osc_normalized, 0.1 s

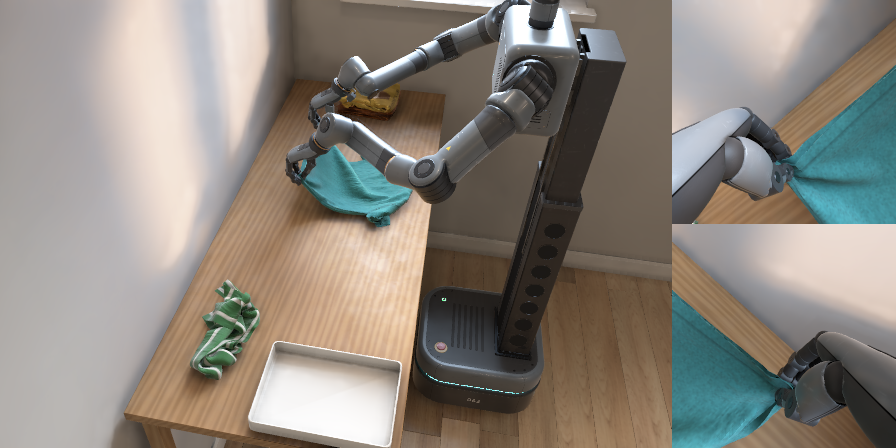R 638 -140 131, -1 0 -100, 100 9 -1, 0, tips 17 46 120, 24 58 125, 6 56 124, -13 52 121. L 641 139 129, -1 2 -100, -100 9 2, 0, tips 17 -47 120, 24 -58 125, 6 -55 124, -13 -50 121. Base. Camera 292 1527 1208, 13 -74 -66, -98 -18 1

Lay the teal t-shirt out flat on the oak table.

[0.047, -0.003, -0.044, 0.004, 0.018, 0.000, 1.00, 0.000, 0.000, 0.000, 0.000, 0.000, 0.000, 0.000, 0.000, 0.000, 0.000, 0.000, 0.000, 0.045, -0.003, -0.043, 0.001, 0.008, -0.001, 1.00, 0.000, 0.000, 0.000, 0.000, 0.000, 0.000, 0.000, 0.000, 0.000, 0.000, 0.000, 0.000, 0.000, 0.000, 0.000]
